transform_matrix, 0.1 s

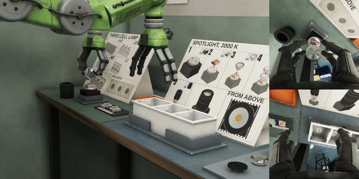R 502 -158 161, 4 3 -100, 17 -98 -3, 126, tips 18 -74 147, 18 74 147, -18 74 147, -18 -74 147. L 517 244 120, -13 -8 -99, 53 -85 0, 40, tips 19 28 147, 18 -28 146, -18 -31 148, -18 30 147. Camera -249 -1058 346, 59 78 -20, 80 -60 1
right matrix: 0.984 0.172 0.036 0.502 0.171 -0.985 0.032 -0.158 0.041 -0.025 -0.999 0.161; gripper: 0.126; thumb: 0.018 -0.074 0.147; index: 0.018 0.074 0.147; middle: -0.018 0.074 0.147; ring: -0.018 -0.074 0.147
left matrix: 0.838 0.531 -0.129 0.517 0.525 -0.848 -0.079 0.244 -0.152 -0.002 -0.988 0.120; gripper: 0.040; thumb: 0.019 0.028 0.147; index: 0.018 -0.028 0.146; middle: -0.018 -0.031 0.148; ring: -0.018 0.030 0.147

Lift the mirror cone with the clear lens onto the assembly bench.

right matrix: 0.984 0.172 0.036 0.502 0.171 -0.985 0.031 -0.159 0.041 -0.025 -0.999 0.161
left matrix: 0.838 0.531 -0.131 0.516 0.525 -0.848 -0.080 0.244 -0.153 -0.002 -0.988 0.120; thumb: 0.019 0.028 0.146; middle: -0.018 -0.022 0.145; ring: -0.018 0.021 0.145
